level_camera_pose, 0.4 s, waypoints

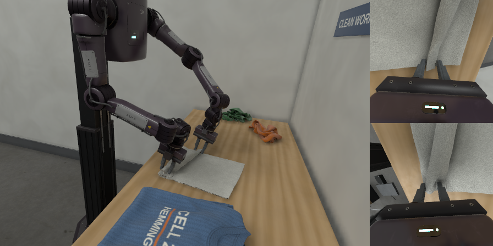R -46 539 842, -24 97 10, 88 26 -39, 30. L 111 539 1041, -23 97 11, -88 -26 40, 30. Base. Camera 1372, 2 36 93, 100 -7 0
R489635460476597510588526461030 L528635510477597511412474540030 B500500500

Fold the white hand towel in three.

R492635459 L532635508477597510412475540030
